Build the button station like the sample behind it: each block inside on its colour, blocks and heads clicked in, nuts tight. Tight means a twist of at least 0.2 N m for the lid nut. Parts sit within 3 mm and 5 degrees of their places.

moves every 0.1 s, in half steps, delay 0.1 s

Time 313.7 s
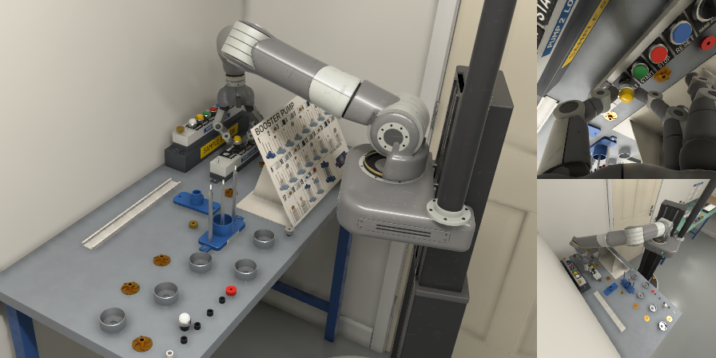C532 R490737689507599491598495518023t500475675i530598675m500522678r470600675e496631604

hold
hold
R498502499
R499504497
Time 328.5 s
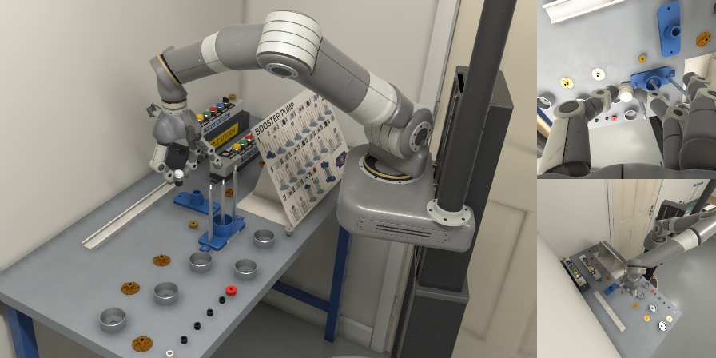C532 R457710592504600503574496567023t500475675i530595676m500521678r470600674e515599521

R517532620502522501500e444532564
R521530620502522501500e450532566
R526530617501522503500e457530572
R533532617501522503500e462530576
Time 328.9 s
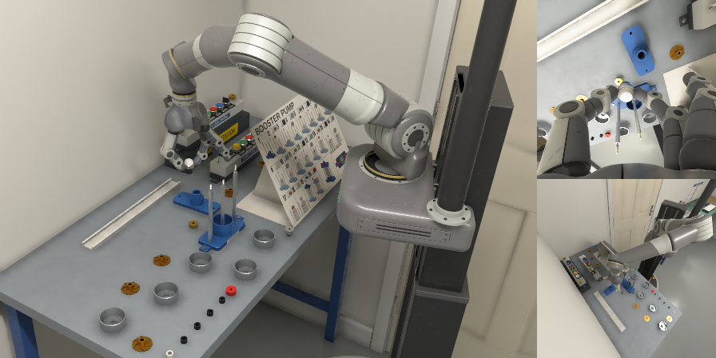C532 R461717619505600502584495554023t500475675i530595676m500521678r470600675e502606537

R537532616502520501500e465532579
R538528612502520501500e470532583
R543530612502522501500e477532587
R547530613502522501500e482534591
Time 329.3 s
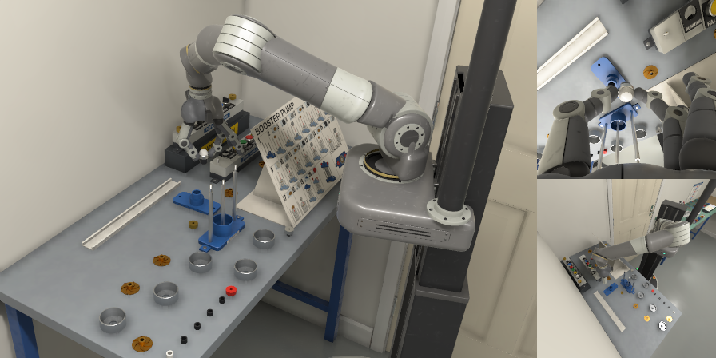C532 R469724644505600501592495540023t500475675i530595676m500521678r470600675e494613555

R547528611501520503500e487536590
R546526602501518503500
R543526591502516501500
R537522576502514501500
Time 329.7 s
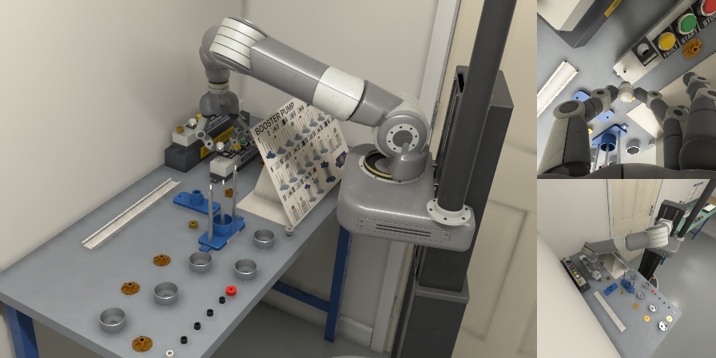C532 R479731667504600501597496525023t500475675i530595676m500521678r470600675e491621576

R529520561502512501500
R519518539502508501500
R509516519
R504512508500502500500
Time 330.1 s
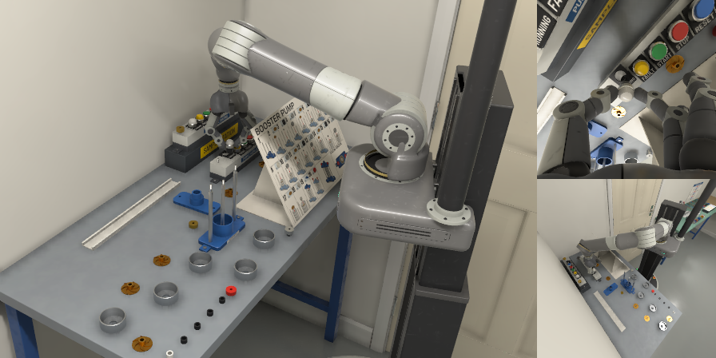C532 R484735679504600500598496518023t500475675i530595676m500521678r470600675e492626588

R503506505
R501502503
R500500500502500501500
hold
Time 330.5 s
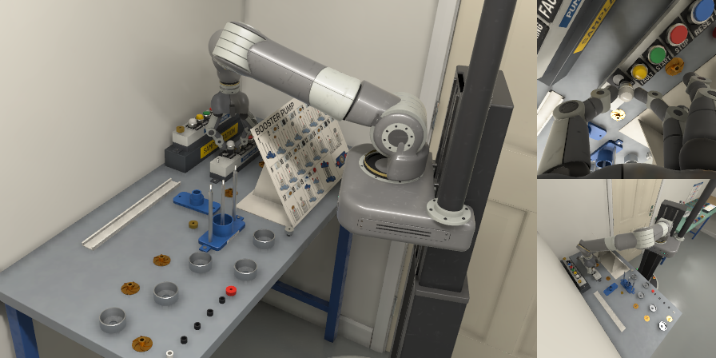C532 R485737680504600500598496517023t500475675i530595676m500521678r470600675e492628590

hold
R493500502
R487502507
R485502508
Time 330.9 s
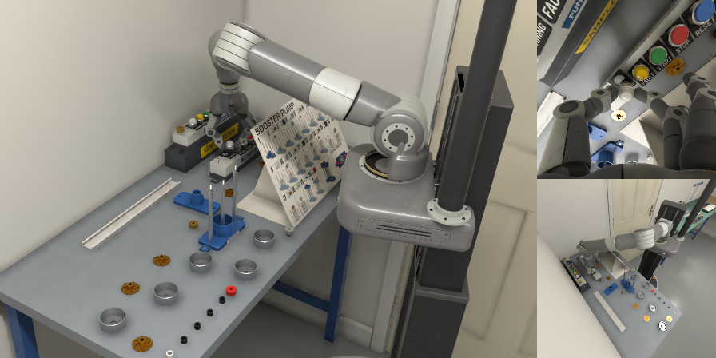C532 R484737680504600501598496517023t500475675i530595676m500521678r470600675e492628590

R486502506
R491504503
R497508501
R500510500
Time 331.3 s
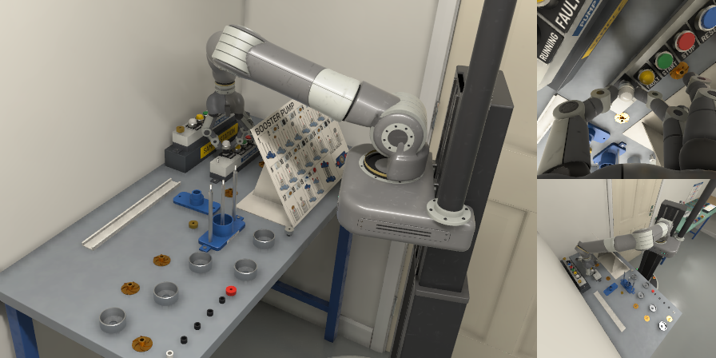C532 R481738681504600501598496517023t500475675i530595676m500521678r470600675e492630591

R500510500
hold
hold
hold
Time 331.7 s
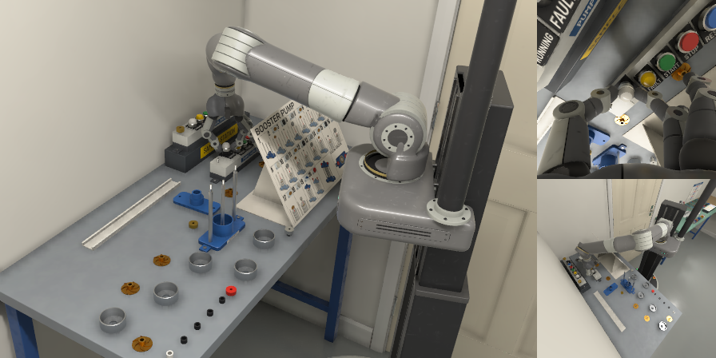C532 R481739682504600501598496517023t500475675i530595676m500521678r470600675e491631591

R505498497t500515495i500503499m500477491r500501499
R508498496t500523491m500466484
R508498494i500501500r500500499
R508500494501500498500i500498500m500466483r500498501
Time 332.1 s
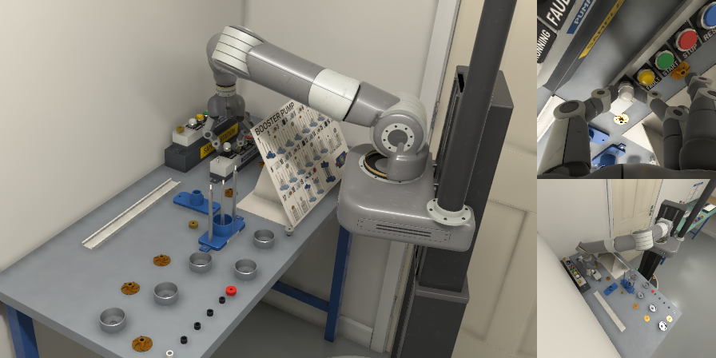C532 R482739681504600501598496517021t500476675i530597675m500521678r470601674e491630591

R508500496r500496502
R508500496i500498500r500495502
R509500497
R508500496
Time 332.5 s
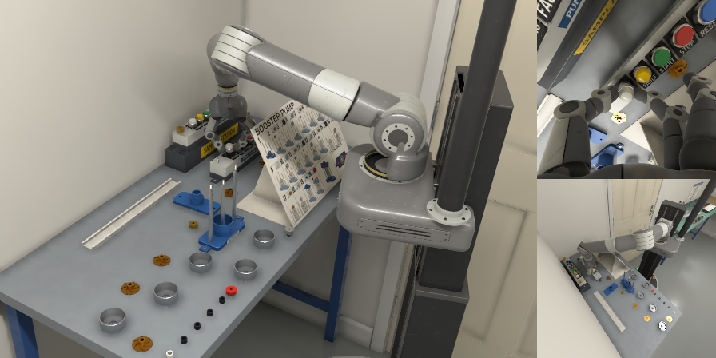C532 R484739680505600501598495517021t500476675i530595676m500521677r470596676e491629590

R505504497
R501508498
R500510500
R502512501
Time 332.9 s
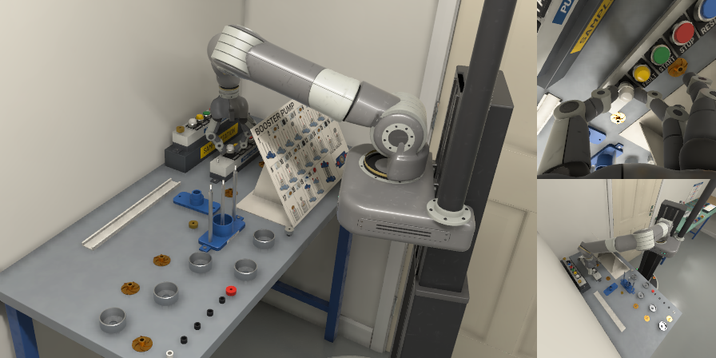C532 R485740680505600501598495517021t500476675i530594676m500520677r470595676e491629590

R502514501
R503518499
hold
hold
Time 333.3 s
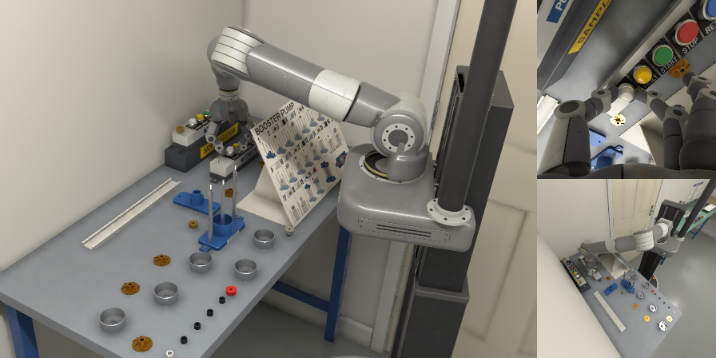C532 R485742680504600501598495517021t500476675i530594676m500520677r470595676e491630590

R502504501t500517494m500473489
R502502501t500506498m500490497
R502500501t500499500m500501500
Rt500498500m500502500
Rt500497500m500503500
Rt500497500m500503500
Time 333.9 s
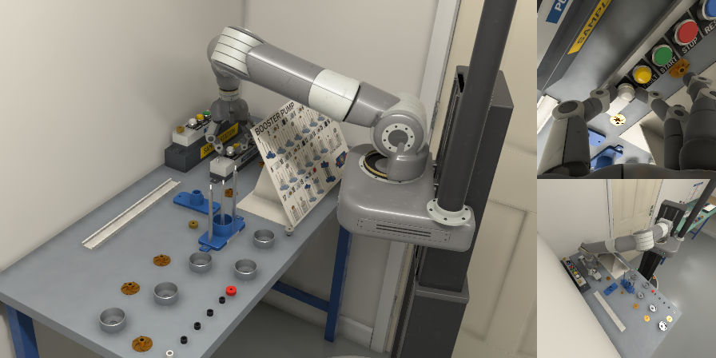C532 R485742680505600501598495517026t500473675i530594676m500523678r470595676e491630590

R502498501i500502499m500503500r500502499
R500496500
R500490500
R500484500i500509496m500501500r500509496e499498496
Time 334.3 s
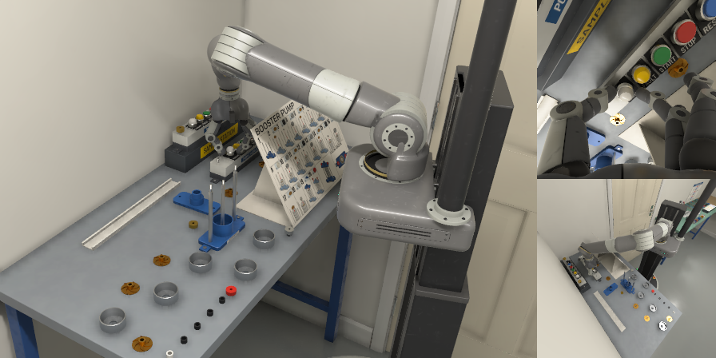C532 R485741680505600501598495517031t500471675i530596675m500526678r470596675e491630590

R500480500i500515492m500501500r500518490
R498478499t500499500i500521488m500501500r500519488
R500476500i500519488m500501500r500516489
R502476501i500513490m500501500r500512491
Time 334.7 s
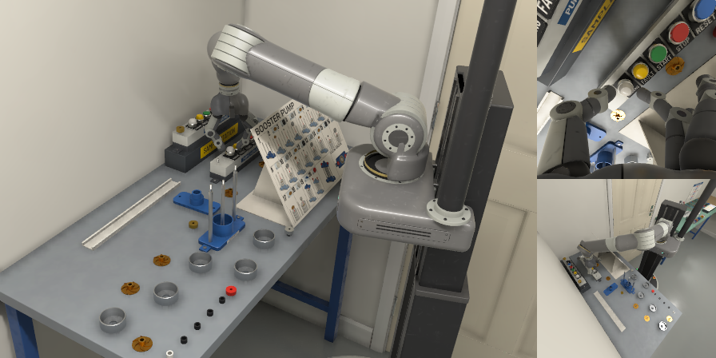C532 R485737680505600501598495517033t500471675i530614665m500527678r470614666e491628589

R500486500r500508494
Ri500505496r500505496
hold
hold
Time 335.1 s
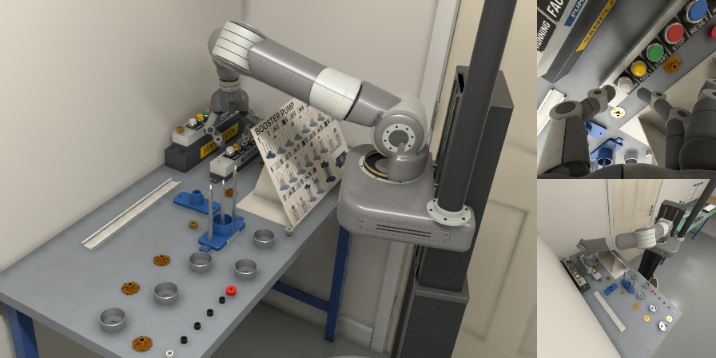C532 R485734680505600501598495517034t500470676i530621661m500528678r470624657e492626588

R502498501t500503500m500496500
Rt500504500i500502498m500495500
R500498500t500504500
R500500500501500498500t500504500m500495500
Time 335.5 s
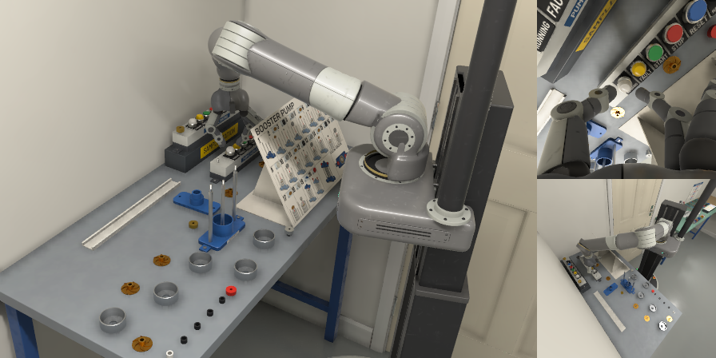C532 R485734680505600501598495517028t500473675i530623659m500524678r470625657e492626588

Rt500504500m500495500
R500502500499500497500t500504500m500495500
Rt500504500m500495500
R499502502501500498500t500504500m500495500
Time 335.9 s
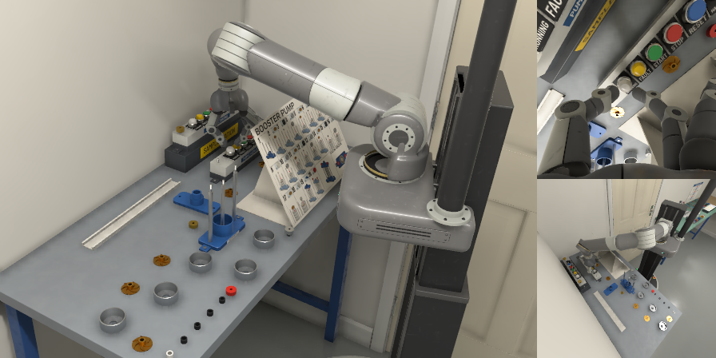C532 R485734680506600501598494517018t500477675i530622660m500519678r470625657e492627588

Rt500504500m500495500
Rt500504500m500495500
Rt500504500m500495500
R502500501501500498500t500504500m500495500
